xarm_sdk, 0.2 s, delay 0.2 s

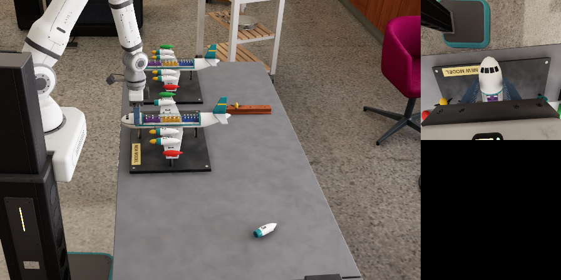R 271 -280 109, 0 0 -100, 99 11 0, 53. Base. Camera -1313 -479 1073, 83 -4 -55, -1 -100 5
arm.set_servo_cartesian([271.2, -280.3, 108.7, 180.0, 0.1, 96.2])
arm.set_gripper_position(406)
base.move(0.0, 0.0, 0.0)

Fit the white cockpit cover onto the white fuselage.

arm.set_servo_cartesian([271.3, -280.3, 103.8, 179.9, 0.2, 96.1])
arm.set_gripper_position(330)
base.move(-0.3, 0.0, 0.0)
